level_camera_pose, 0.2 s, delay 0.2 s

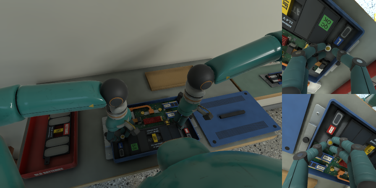R 169 546 334, -1 100 0, -70 -1 -72, 7, tips 0 -13 145, 12 14 148, -12 8 146. L -62 548 276, 0 100 0, -70 0 -71, 13, tips 0 15 145, 12 -15 146, -12 -14 146. Base. Camera 592, 1 76 65, 100 -2 0
R542636334499600500430499428007t500500500i500500500m500500500 L485637319500600500430500429013t500500500i500500500m500500500 B500500500

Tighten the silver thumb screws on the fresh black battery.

R542636334499600499514500401018t500495500i500504499m500509501 L485637319500600500513500401019t500504501i500497501m500497501
